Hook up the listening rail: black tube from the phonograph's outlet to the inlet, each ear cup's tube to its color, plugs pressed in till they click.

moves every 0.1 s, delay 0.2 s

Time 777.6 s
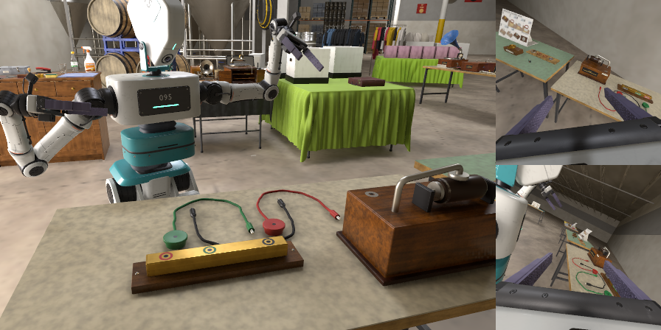C521 R388556509600507504506469405128e304613546 L560527594541550424429465439128e524564670

hold
R500498500 L500498500
R500494500e500494500 L500494500e500494500
R500488500e501488501 L500488500e500488500
R500483500e501482501 L500483500e500483500
R500478500e499478499 L500478500e500478500
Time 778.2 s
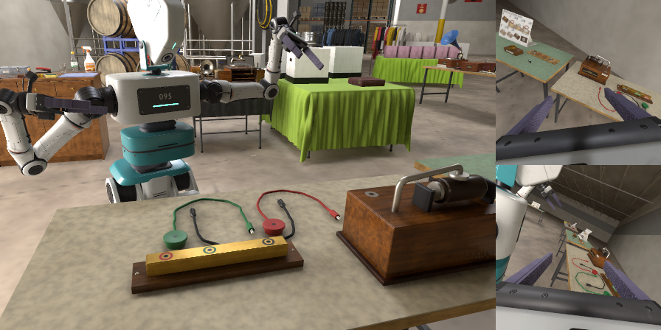C521 R388553509600507504506469405128e304612546 L560525594541550424429465439128e524562670

R500474500e498476496 L500474500e500474500
R500476500e499478497 L500476500e500476500
R500479500e500480500 L500480500e500480500
R500479500e500479500 L500479500e500479500
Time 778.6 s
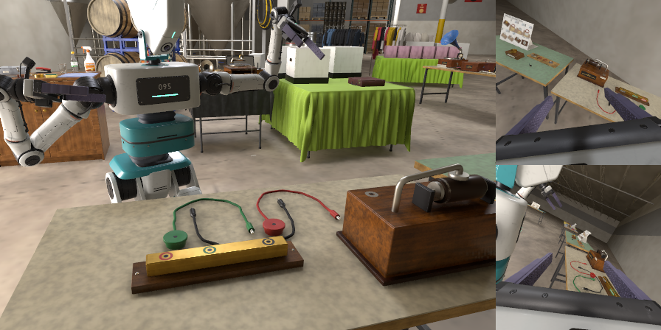C521 R388543510600507504506469405128e304602545 L560514594541550424429466439128e524553670

R500479500e500479500 L500478500e500478500
R500479500e500479500 L500479500e500479500
R500479500e500480500 L500480500e500480500
R500480500e500480500 L500480500e500480500
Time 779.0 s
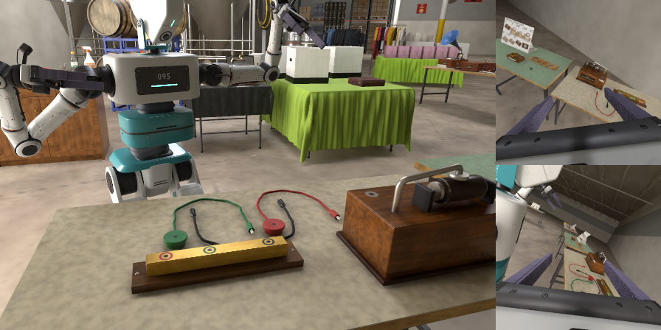C521 R388534509600507504506469405128e304593545 L560505594541550424429465439128e524543670

R500481500e500481501 L500480500e500481500
R500481500e501481501 L500481500e500482500
R500480500e501480500 L500480500e500480500
R500480500e500480500 L500480500e500480500
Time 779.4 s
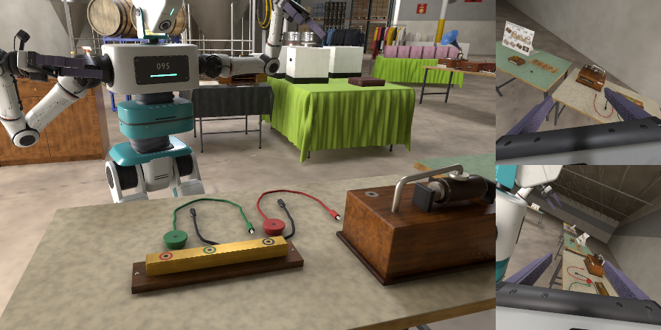C521 R388525509600507504506469405128e304584545 L560496594541550424429465439128e524534670

R500481500e500481501 L500481500e500482500
R500483500e501482502 L500483500e500483500
R500487500e502484505 L500487500e500487500
R500492500e502490504 L500492500e500492500
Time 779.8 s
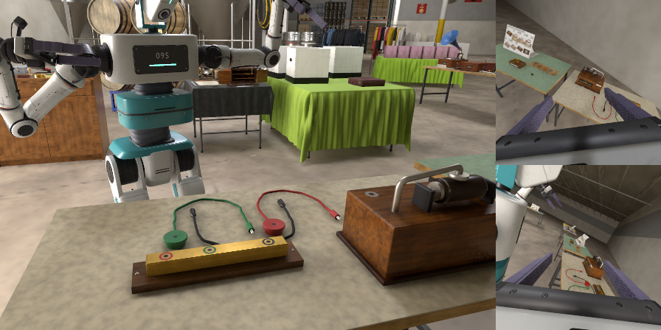C521 R388516509600507504506469405128e304575545 L560487594541550424429466439128e524525670

hold
hold
hold
hold
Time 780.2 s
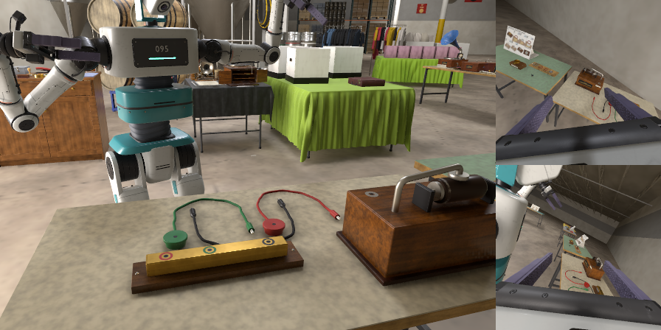C521 R388513509600507504506469405128e305570546 L560485594541550424429465439128e524521670

hold
B502500500
B510500498
B522500496
B536500494
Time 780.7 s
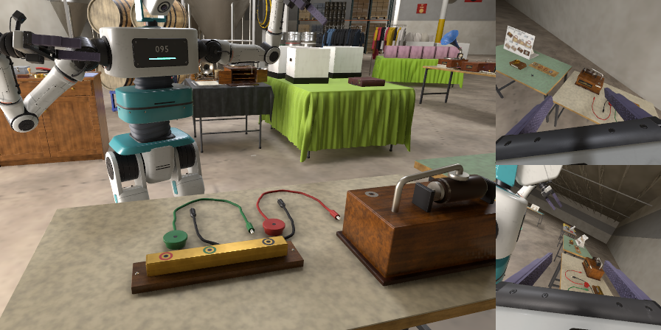C521 R389513509600507504506469405128e305570545 L561484593541550424429465439128e525521669

B547500493
B554499491
B559499490
B561500490
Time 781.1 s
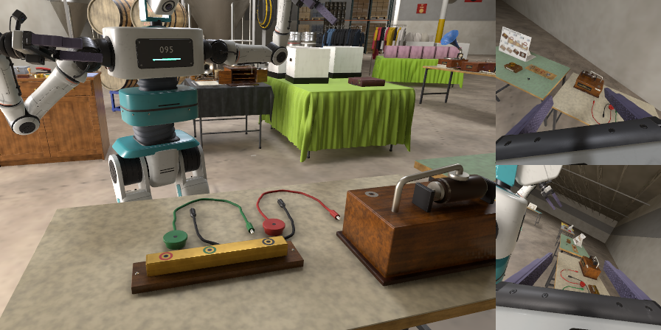C521 R395513498600507502504469405128e312570536 L568484579540550423428466440128e534521656

B560500491
B556499491
B549499492
B539500493
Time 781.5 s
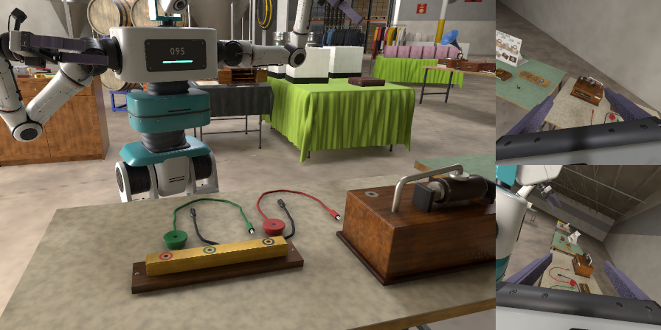C521 R407513476600507499502469405128e325570516 L583485552538550422426466442128e550521630

B528500495
B516500498
hold
hold
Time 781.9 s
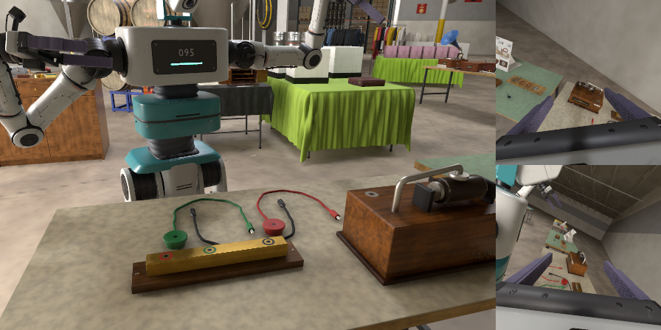C521 R415513460600507497500469405128e333570503 L592485532536550421425466444128e561521612

hold
hold
hold
hold
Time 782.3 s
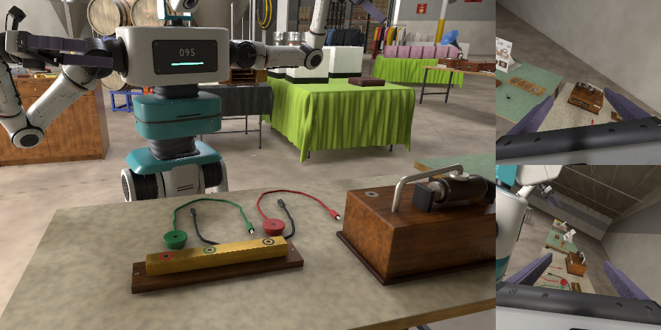C521 R415513460600507497500469405128e334570502 L592484532536550421425466444128e561521611

hold
R509505490 L501514498
R519510478501500500500 L503530495500500500495
R527513470502500500500 L506542492501501499500
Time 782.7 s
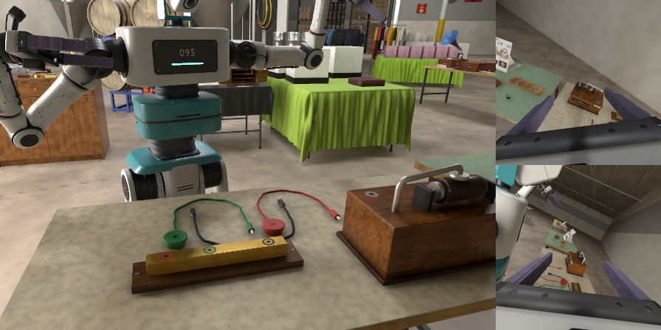C521 R415513460600507497499469405128e334570502 L593484532536550421425466444128e562521611

R531516465504501500493 L506547490501502498487
R533519464506501500500e494486480 L506550489501502497500
R533521464508501500486e494484478 L507550488502502496493
R533523465512502500500 L508550488502503496500
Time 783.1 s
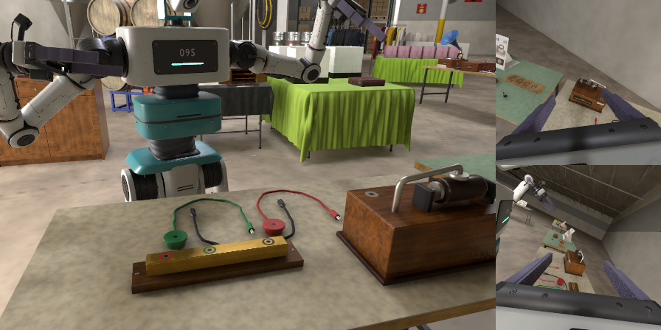C521 R428520445600507498500473404128e332565492 L595504528536550421423468445115e558542610

R533524467515503500478 L508549488502503496492
R533526470518503500500 L508549487503503496500e480530503
R533529472520503500489 L508549487503503495493
R532534476523503500500 L508550487502503495500
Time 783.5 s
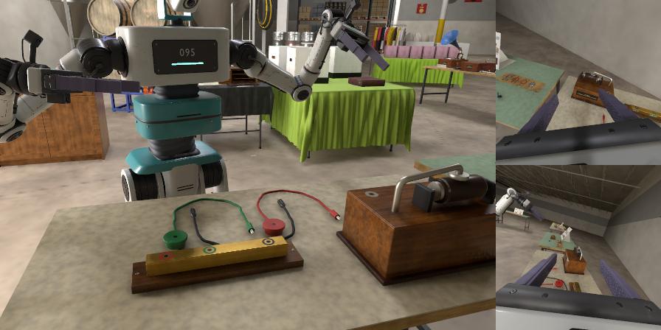C521 R441528432600507498499489401106e331560484 L598524523536549421419474447100e552555609

R531537481526503499487 L508550487502503496492
R528541491528503499500 L508549488502502496500
R525545501531503500487 L507549489502502496492
R518546513532503500500 L505550489502503495500
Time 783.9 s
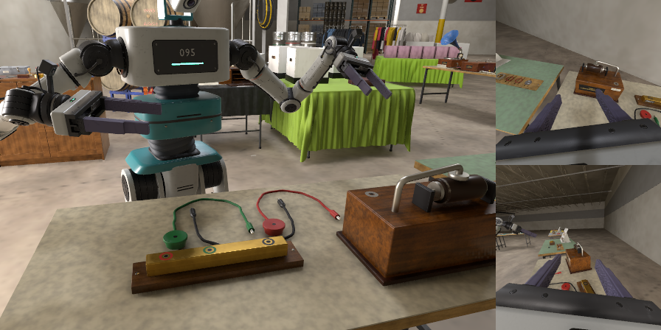C521 R455543422600507498496524403082e335557473 L602546517536550421415482450085e543566610

R512543522530503501493 L503549488502503495493
R506536525526501508500 L493546485502503496500
R502528523520498515496 L483541482503503496492
R500521519515497519500 L471531479507502497500
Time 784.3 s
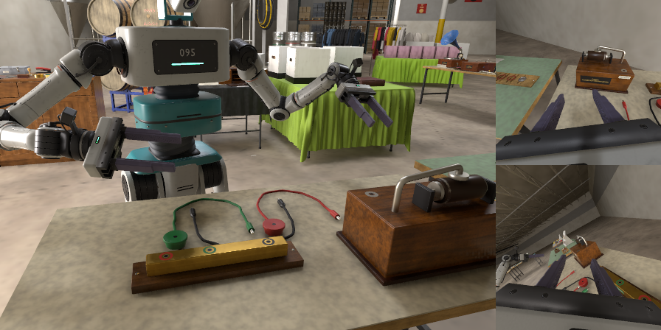C521 R464562427600507497493565424062e337562474 L604568511536550421412489453070e533574609

R499516516511496521496 L462521477511503500494
R498513514510496522500 L461513479516503503500
R498513513510497523496 L464509482520502505495
R498513513509498523500 L468507486521502507500
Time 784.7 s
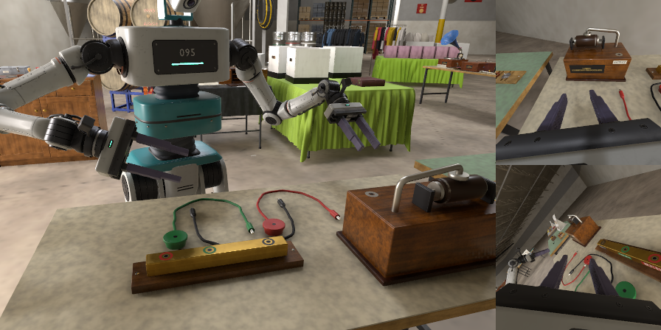C521 R465572436594533506477578442054e334545465 L592582502535556425410498457056e529578608

R498512515508499522500 L470507488522503508496e543480464
R498512515508500522500 L471507489522503508500e537483455
R498513515508500523495 L470506489521503508500e533481452
R498513515507500523500 L469507490521503508500e528478451
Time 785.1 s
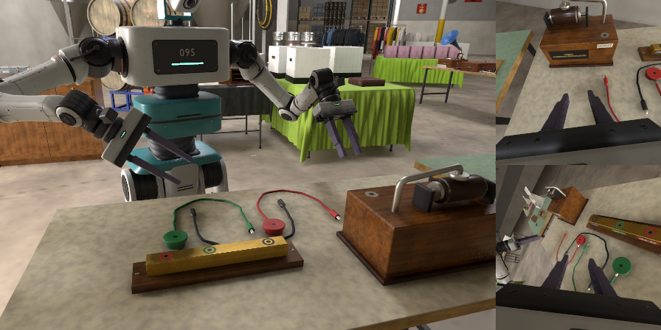C521 R464579443575564516449572452050e343543454 L575587495525582449408504460047e550569590

R498512515506500523500 L469507490521503508497e521479449
R497512516505501523500 L468507490521503509500e513481448
R497513516505501523500 L468506490521504509500e507483449
R497513515504501523500 L466506490520504509500e506477453
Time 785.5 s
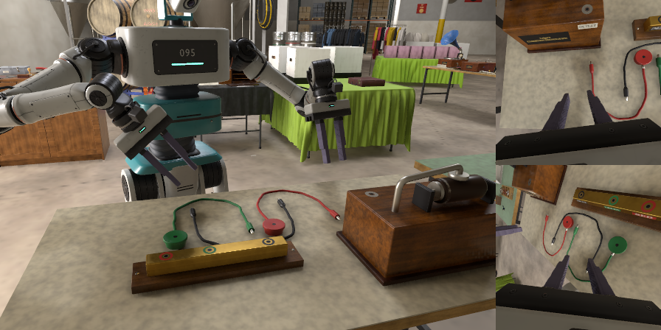C521 R463584450549584524427554459045e360546444 L562590491514597478406505465044e560560568

R497513515503502523500 L464507490519504509500e506471457
R497514516503503524500 L460510489516504508500e499478460
R498517518502504523500 L456514487512503507500e491490463
R502527519501506520500e538503498 L458523486507503505500e491494471
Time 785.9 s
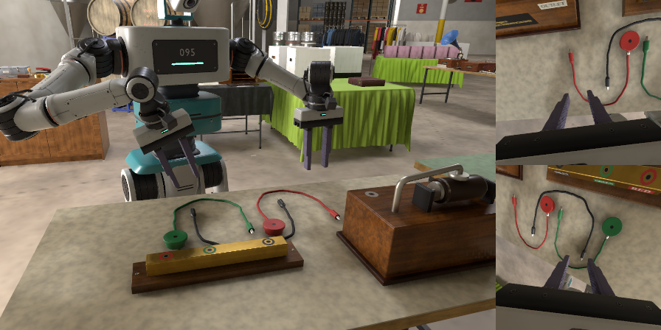C521 R462590456521594528412531463045e375546439 L549592487502600506404503471044e561551552

R505536517501509516500e531503500 L465530486503503502500e494494480
R507534510500507509500 L477531489e497494488
R507528503500503503500 L487526493e500494495
R505517501 L495516496e502494499
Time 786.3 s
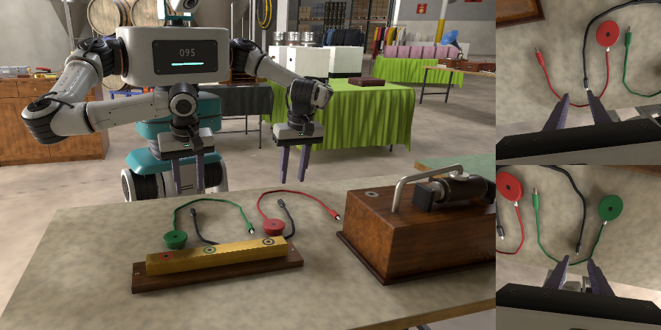C521 R462601463494595530404503473045e392547438 L531602481496598519403501476044e558547538

R502507500 L498507498499500501500e502495501
Le502497502
R500500500
hold
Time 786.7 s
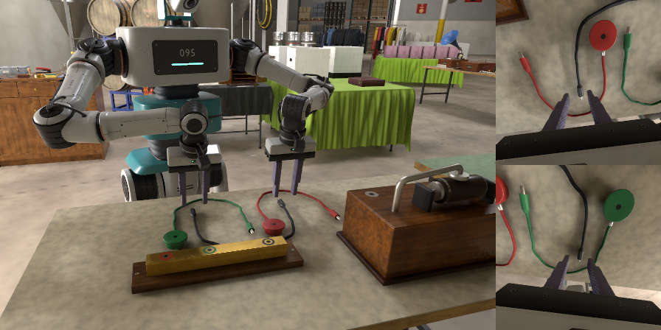C521 R465610464492595530403500475045e395550439 L528610479496598519403500476044e558544536

hold
hold
R497509501499501500500 L498509502
R495518502 L495519504
R496520501 L496521503
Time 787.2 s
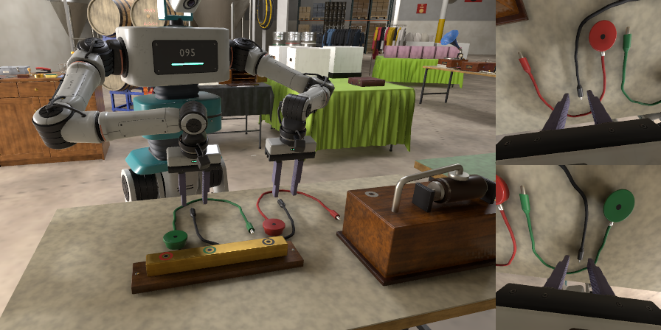C521 R465610464492595530403500475045e395550439 L528610479495598519403500476044e558544536

R499517500 L498517501
R500512500 L500511500
R500507500500500500460 L500506500500499500460
R500502500500500500460 L500503500500499500460
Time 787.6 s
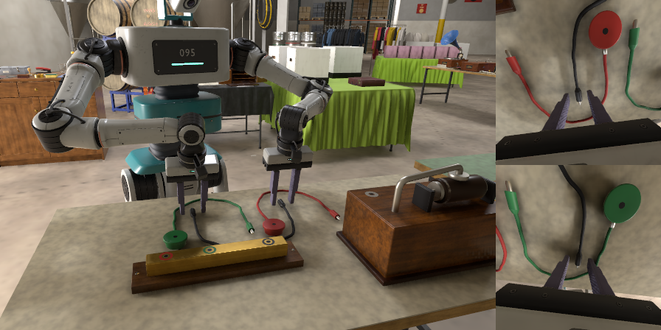C521 R463617465492595530403500476045e393553441 L526618480495598519403500476044e557548537

R500501500500500500460 L500501500499500500460
L500501500500500500468
hold
R499501499500500500471
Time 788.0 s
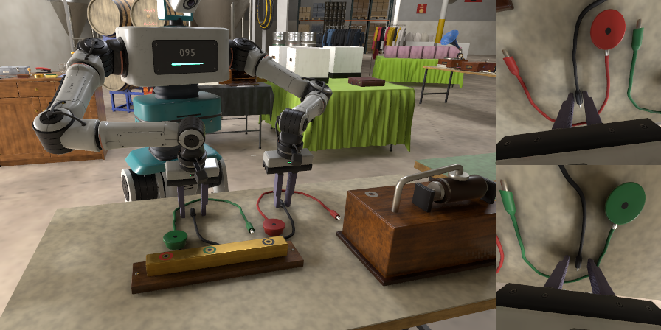C521 R463619465493595530403500476045e393553441 L526619480495598518403500475015e557548538

hold
hold
R500498500 L500498500
R500486500 L500487500
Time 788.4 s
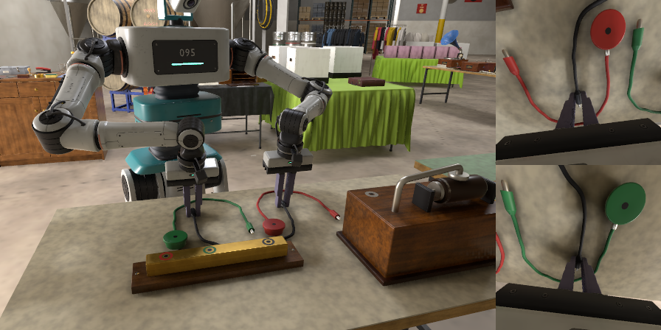C521 R463619465493595530403501476015e393554441 L526619480495598519403500475015e557548537

R500471500499500499500 L500472500498501500500
R501458500498497495500 L500460500495502501500
R502451501498494490500 L499453500491502503500
R503452500497492485500 L499453500487503504500
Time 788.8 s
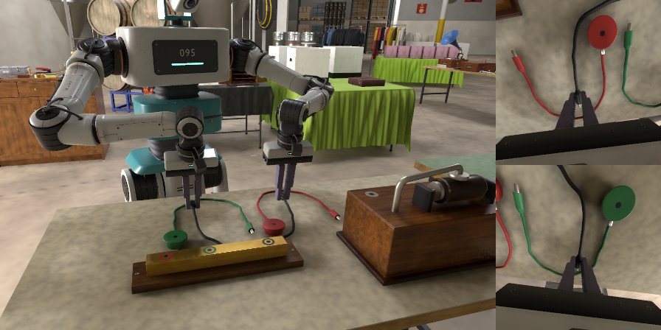C521 R463610465495596529403502476015e392551440 L526611480495599516403499476015e558546538

R504456499495490482500 L499455500484505504500
R508460494493489481500 L500456499482506504500
R514465488492489482500 L503458496482505504500
R520475481492490483500 L508462491482505504500
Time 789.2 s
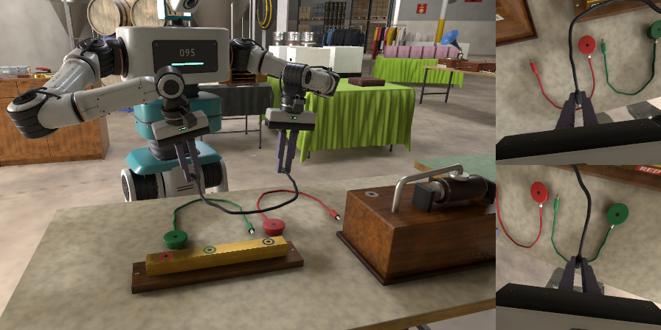C521 R465589464515596522410522462015e384544437 L526590480490599494402490484015e565539548

R524485475491490482500 L514467485481505503500
R525493473489490482500 L519476480481505503500
R525497473488490483500 L523484477481505502500
R526499472488491483500 L526490475481504501500
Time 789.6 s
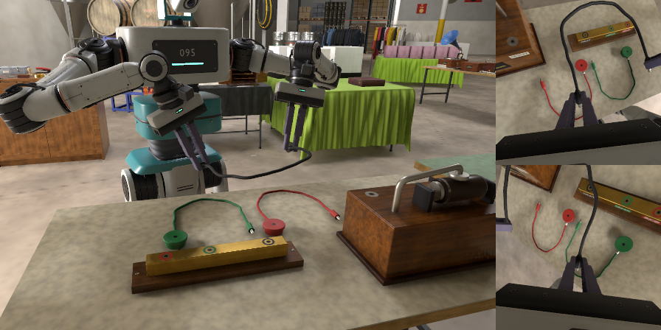C521 R474580455538592513426538444015e378541437 L530574475484593468402482495015e569535561

R525499472487492483500 L526493475480504500500
R524500473486492484500 L526494476480504500500
R524500474485492484500 L526494476480503500500
R523500474484493484500 L527495476480503500500
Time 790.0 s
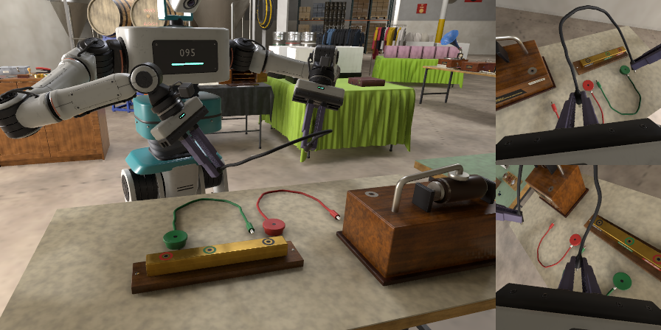C521 R485579443558581503446542427015e374544439 L541570464479580443402480508015e570536572

R523500474484494484500 L526496477480503499500
R523500475483495485500 L526495477480502499500
R522500475482495486500 L526496477480502498500
R522502475482496486500 L526496477480502498500
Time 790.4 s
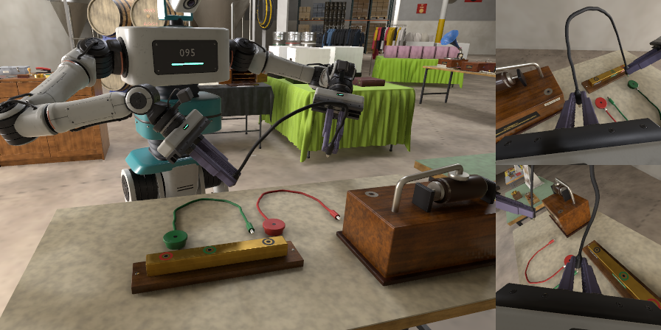C521 R495579431576565493463533413015e371549442 L553568454476560423403485518015e569539579

R522505476482497486500e504513506 L527497477480501498500
R523512477482498487500 L528501475480500497500
R523521478483498488500 L528506474482500497500
R520531484487499492500 L522517475487499498500
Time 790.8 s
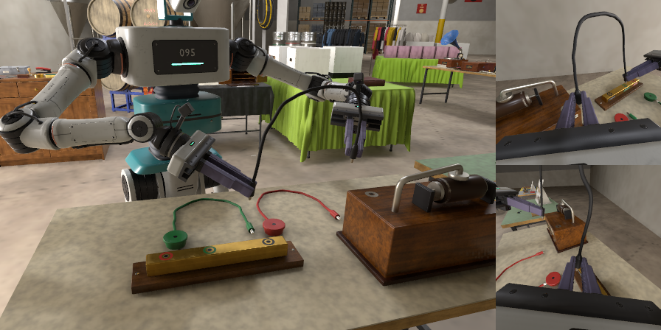C521 R507581419589541481474510404015e373556445 L567566442475531408403495525015e564552576

R515535490492500495500 L513525478493499499500
R509527496 L505521486497499499500
R504516499 L500513494
R501508501 L499506498
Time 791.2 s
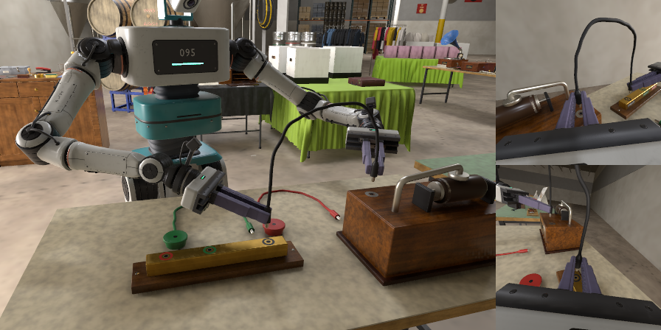C521 R513593414592531477476500403015e378563448 L573574433476519405403499525015e558562566

R501505501 L499503499
hold
L500501500
hold
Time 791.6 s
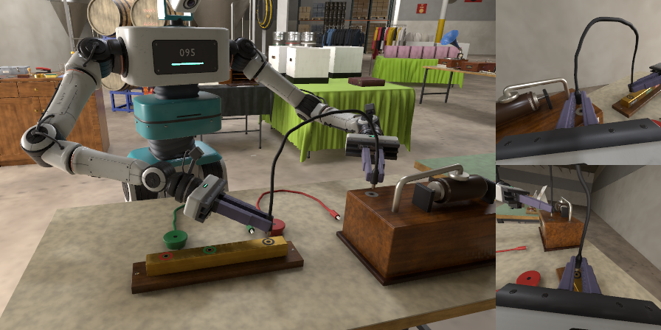C521 R514596413592531477476500403015e380565449 L573577432477519405403500524015e556564564

hold
R500501500 L500502500
R499503499 L499504500499501500500
R499504499 L499505500
R499504499 L499505500
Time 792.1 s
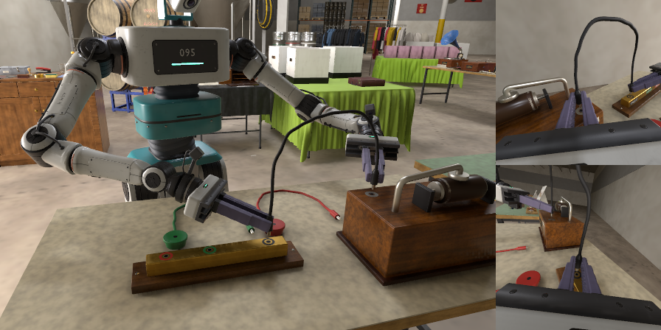C521 R514597413592531477476500403015e380565449 L573577432477519405403500524015e556564564

R500504500 L499506500
R500505500 L500507500
R500506500 L500509500501500500500
R500507500 L500511500
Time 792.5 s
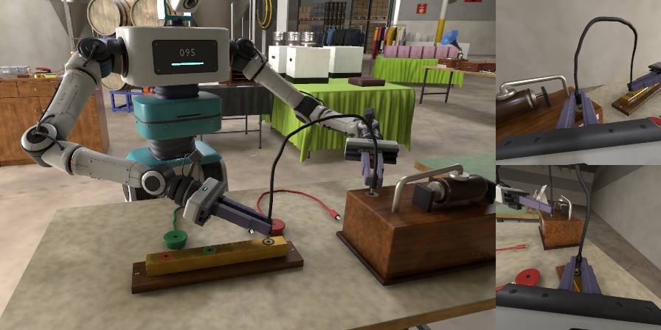C521 R514598413592531477476500403015e380565449 L573580432476518405403500525015e555565563

R500510500 L500515500503500499500
R500512500500500502500 L500518500504500499500
R499515500501500503500 L500520501505500499500
R499518500502500504500 L500523501505500499500
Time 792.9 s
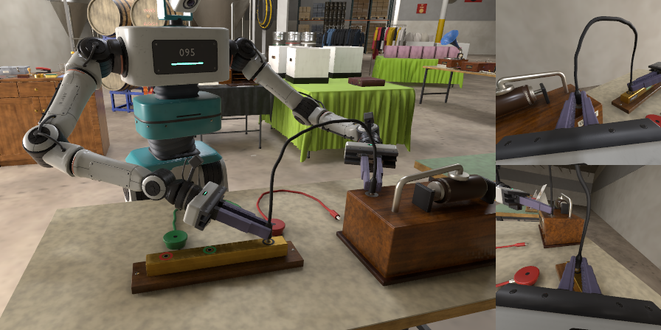C521 R514601413593530477476500403015e381565449 L573582432476519405403500525015e554566562

R499519500502500505500 L500519501
R498522500
R498521500
hold
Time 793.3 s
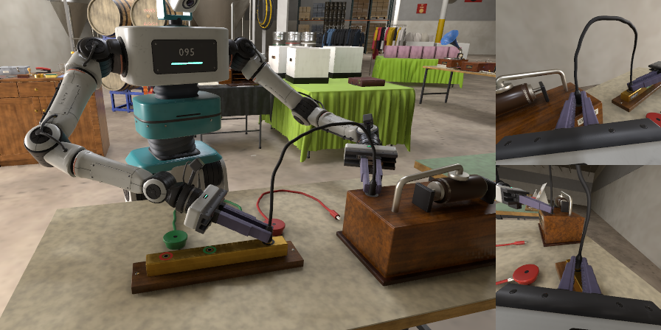C521 R514603413592531477476500403015e382565449 L573583432476519405403501525015e554567562

hold
R499509500501500503500 L500510500503500500500
R499502500500500500530 L500502500500500500530
R500500500 L500500500
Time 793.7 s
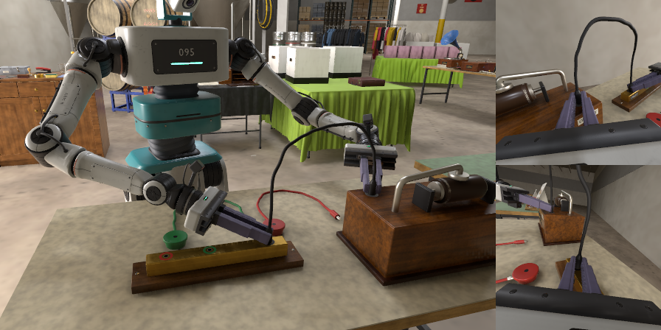C521 R514604413592531477476499403015e382565449 L573583432476519405403501524015e554567562

hold
R500500500
L500499500
hold
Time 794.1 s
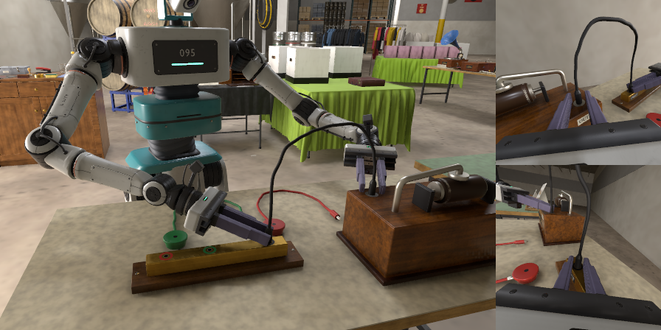C521 R514604413592530477476500403045e381566449 L573583432476519405403501524045e554567563

R499499500 L500500501
R494498501 L501500504
R487496504 L502499508
R475492508 L504497516
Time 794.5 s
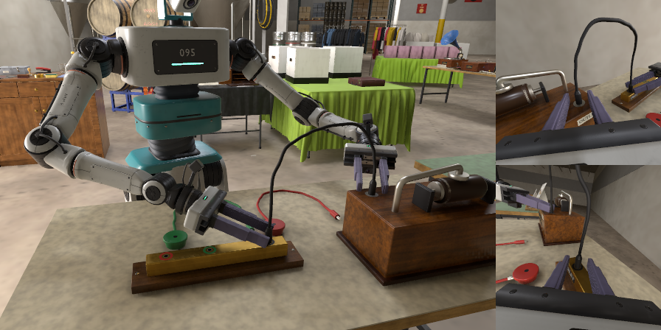C521 R513603413592531477476499403045e381566449 L573583432476519405403501524045e554567563

R466489513498499501500e463498509 L505495523
R471490515489498508500e470498509 L505497529
R483493514481496514500e485499506 L504498531501500501500
R491495511478495517500e496497499 L502501526506498501500
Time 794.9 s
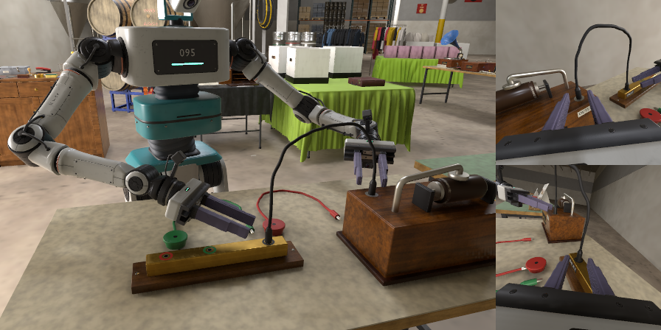C521 R501600417592532476477495403045e370566452 L574582440476519405403501524045e555566569

R494496511478494519500 L499503518511496500500
R496497511479493519500 L497504512513495500500
R498498511479492519500 L498503509514494499500
R500498512480491520500 L498504507514494498500
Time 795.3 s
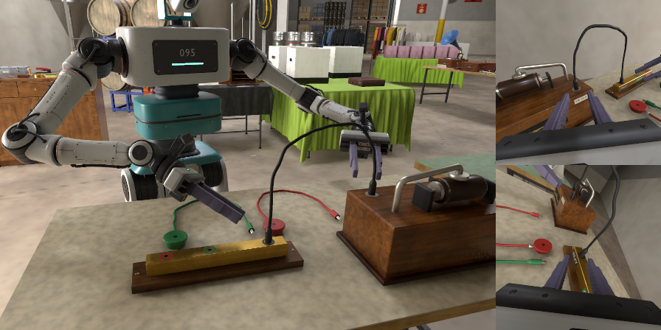C521 R497597423583547470491459409045e366564453 L575582450481530407402498520045e559560582

R501498512482490520500 L497504507513494498500
R502499512483489520500 L496505506513494499500
R503500512483488521500 L496505506514494499500
R504500512484488521500 L497505505514493498500
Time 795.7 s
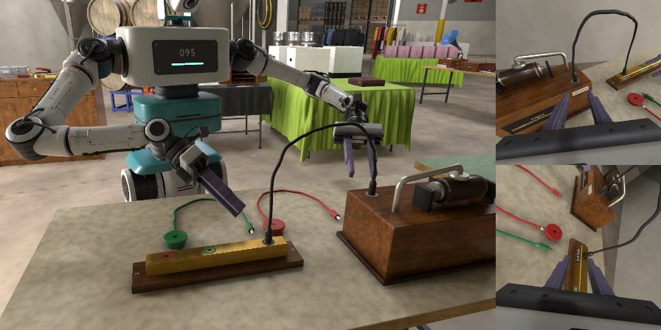C521 R497596429570562464523434429045e376558445 L573584454491551414400498509045e566545586

R504500512485487521500 L497505504514493498500
R503501512486486522500e534481488 L496505504513493498500
R503502511487486522500e535480490 L496506504513493498500
R504503511488485522500 L495506503513493497500
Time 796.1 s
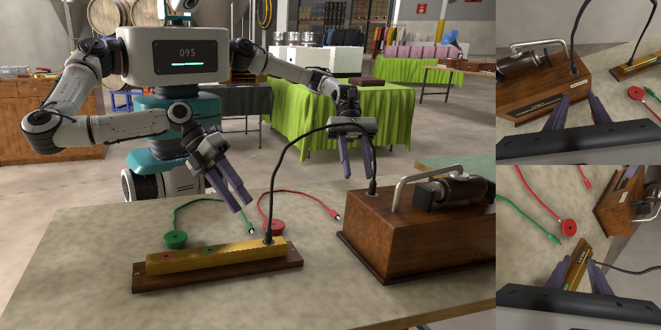C521 R499596433557572461553431451045e386554441 L572586456500566425400500499045e567542582

R504504512490484522500 L495506503513493497500
R503505511491484522500 L494508504513492498500
R503506510491484522500 L493511505512492499500
R503507509492483522500 L489518507507491501500
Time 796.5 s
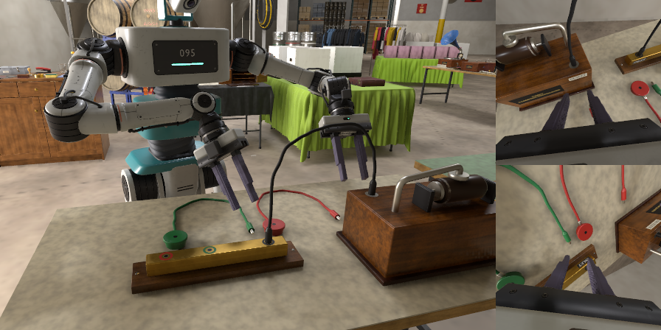C521 R500598438540582459583448478045e402546438 L570589458511579440401505489045e568543574

R503508509494483523500 L486526510502491504500
R502510509496482523500 L487531510500492505500
R502512508497483521500 L489530508499493505500e497508507
R502517507498487515500 L491526505499495503500
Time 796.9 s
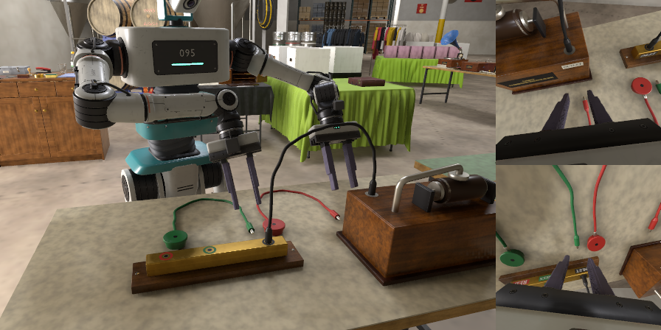C521 R502601443521588457598480507045e417539440 L565598461516585449403504476045e567546569

R502519506499493508500 L495520504
R501514504499497503500 L497511502
R500506502 L499505501
R500502501500500500500
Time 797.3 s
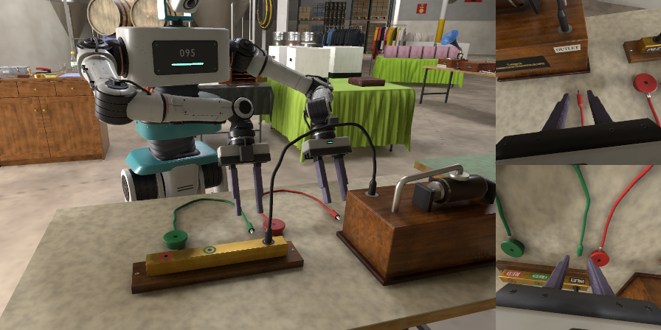C521 R503609445511590457597500524045e427537444 L562609463516585449405500470045e565550571

hold
hold
R501509501501500500486 L500509500
R501517501 L499517501
